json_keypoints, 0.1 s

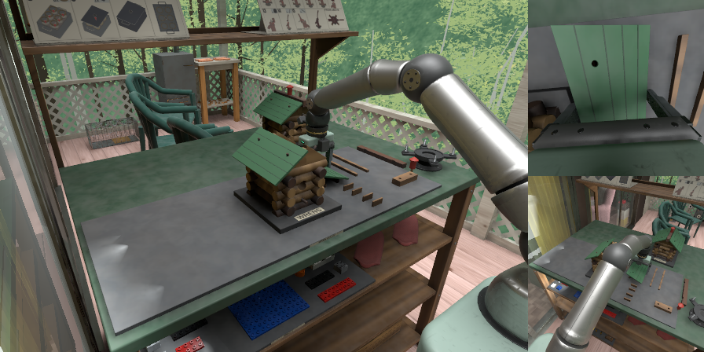R 696 -57 30, 0 -1 -100, 0 -100 1, 109. Camera -55 643 504, 75 -50 -44, -55 -83 0
{"arm": {"points": [696.5, -56.0, 149.6, 696.5, 7.9, 29.2, 696.2, -121.4, 30.0]}}

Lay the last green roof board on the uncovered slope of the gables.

{"arm": {"points": [696.3, -56.2, 183.8, 696.3, 6.4, 63.6, 696.0, -119.9, 64.1]}}
